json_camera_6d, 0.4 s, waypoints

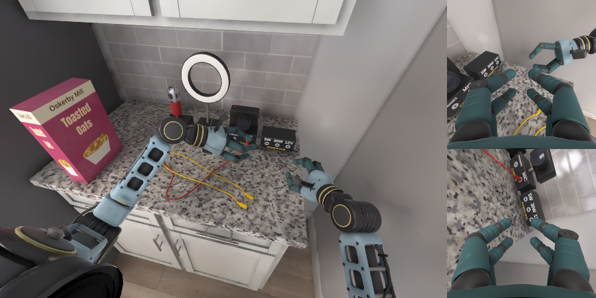R 234 68 601, -18 -33 93, 38 -89 -24, 30, tips 19 -23 131, 19 23 131, -19 23 131, -19 -23 131. L 69 -6 562, 90 19 39, 17 67 -72, 18, tips 18 18 131, 19 -17 131, -19 -17 131, -19 17 131. Base. Camera 554, 0 -73 -68
{"right": {"position": [0.234, 0.068, 0.601], "rotation": [-0.907, -0.307, -0.289, 0.379, -0.893, -0.243], "gripper": 0.030, "thumb": [0.019, -0.023, 0.131], "index": [0.019, 0.023, 0.131], "middle": [-0.019, 0.023, 0.131], "ring": [-0.019, -0.023, 0.131]}, "left": {"position": [0.069, -0.006, 0.562], "rotation": [0.399, -0.715, -0.574, 0.169, 0.673, -0.720], "gripper": 0.018, "thumb": [0.018, 0.018, 0.131], "index": [0.019, -0.017, 0.131], "middle": [-0.019, -0.017, 0.131], "ring": [-0.019, 0.017, 0.131]}, "base": [0.000, 0.000, 0.000]}

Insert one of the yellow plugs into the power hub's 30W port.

{"right": {"position": [0.112, 0.112, 0.577], "rotation": [-0.457, -0.811, -0.366, 0.626, -0.586, 0.515], "gripper": 0.029, "thumb": [0.019, -0.023, 0.131], "index": [0.019, 0.023, 0.131], "middle": [-0.019, 0.023, 0.131], "ring": [-0.019, -0.023, 0.131]}, "left": {"position": [0.069, -0.006, 0.562], "rotation": [0.400, -0.715, -0.574, 0.168, 0.673, -0.720], "gripper": 0.018, "thumb": [0.018, 0.018, 0.131], "index": [0.019, -0.016, 0.131], "middle": [-0.019, -0.018, 0.131], "ring": [-0.019, 0.017, 0.131]}, "base": [0.000, 0.000, 0.000]}
